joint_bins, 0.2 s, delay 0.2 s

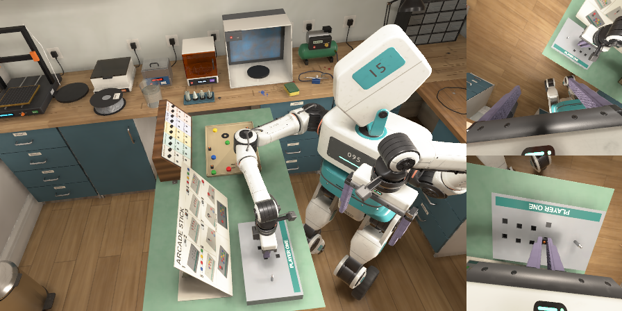R joints 95 18 -93 78 -85 90 -81, 516 -69 894, -1 0 -100, 63 78 -1, 13. L joints 157 23 -127 77 -34 104 -140, 404 177 1223, 0 0 -100, 0 -100 0, 128. Torso joints 306. Base. Camera 924 288 1951, -45 -53 -72, -71 70 -7

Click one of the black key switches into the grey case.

128 128 128 128 128 128 128 1 128 128 128 128 128 128 128 255 128 128 128 128
